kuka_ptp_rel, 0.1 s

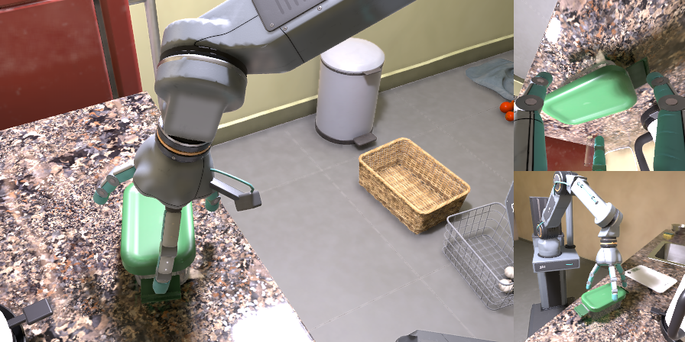R joints -21 41 77 -26 55 -37, 679 195 75, 30 -4 -95, 63 76 16, 142, tips 0 -82 147, 71 41 146, -71 41 147. Torso joints 505. Camera 471 652 598, 14 -73 -67, -98 -18 0

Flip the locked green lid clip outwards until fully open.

PTP_REL {A1 -0.01, A2 -1.52, A3 -0.65, A4 -0.48, A5 2.57, A6 -1.28}
